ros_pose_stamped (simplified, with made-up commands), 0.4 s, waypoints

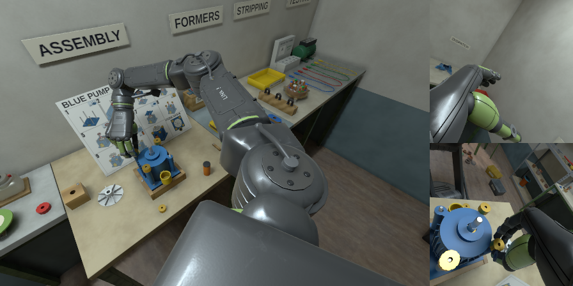R 478 -338 965, -3 7 -100, -41 91 8, 16, tips 15 30 124, 23 62 126, 6 61 126, -10 43 56, -22 42 51. L 433 336 1411, 95 -26 -16, -30 -91 -29, 96, tips 15 12 123, 21 -106 124, 4 -106 125, -13 -107 122, -28 -104 102. Base. Head -65 45. Camera 56 -73 1427, 30 -64 -71, -91 -43 0
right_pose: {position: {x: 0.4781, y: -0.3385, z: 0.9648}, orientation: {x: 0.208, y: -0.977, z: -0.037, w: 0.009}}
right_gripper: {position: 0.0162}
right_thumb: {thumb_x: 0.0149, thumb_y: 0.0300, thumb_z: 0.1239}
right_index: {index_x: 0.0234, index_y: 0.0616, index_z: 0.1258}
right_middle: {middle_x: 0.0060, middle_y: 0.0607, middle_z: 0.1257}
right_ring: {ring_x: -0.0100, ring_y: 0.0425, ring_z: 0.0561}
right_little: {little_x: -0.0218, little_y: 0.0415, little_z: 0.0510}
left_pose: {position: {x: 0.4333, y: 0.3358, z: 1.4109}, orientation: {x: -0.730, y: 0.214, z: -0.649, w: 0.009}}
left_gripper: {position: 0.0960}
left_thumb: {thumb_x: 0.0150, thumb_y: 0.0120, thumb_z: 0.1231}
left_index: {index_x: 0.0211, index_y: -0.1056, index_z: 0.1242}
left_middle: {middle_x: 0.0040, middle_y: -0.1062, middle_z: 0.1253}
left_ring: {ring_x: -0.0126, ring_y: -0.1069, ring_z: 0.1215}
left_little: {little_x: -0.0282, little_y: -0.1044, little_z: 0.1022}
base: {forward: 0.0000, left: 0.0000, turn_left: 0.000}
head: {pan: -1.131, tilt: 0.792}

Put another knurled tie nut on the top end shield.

right_pose: {position: {x: 0.4775, y: -0.3400, z: 0.9639}, orientation: {x: -0.218, y: -0.975, z: -0.033, w: -0.008}}
right_gripper: {position: 0.0012}
right_thumb: {thumb_x: 0.0169, thumb_y: 0.0505, thumb_z: 0.1172}
right_index: {index_x: 0.0214, index_y: 0.0502, index_z: 0.1221}
right_middle: {middle_x: 0.0061, middle_y: 0.0499, middle_z: 0.1216}
right_ring: {ring_x: -0.0101, ring_y: 0.0428, ring_z: 0.0560}
right_little: {little_x: -0.0212, little_y: 0.0407, little_z: 0.0518}
left_pose: {position: {x: 0.4332, y: 0.3355, z: 1.4112}, orientation: {x: -0.730, y: 0.214, z: -0.649, w: 0.009}}
base: {forward: -0.0001, left: -0.0001, turn_left: 0.000}
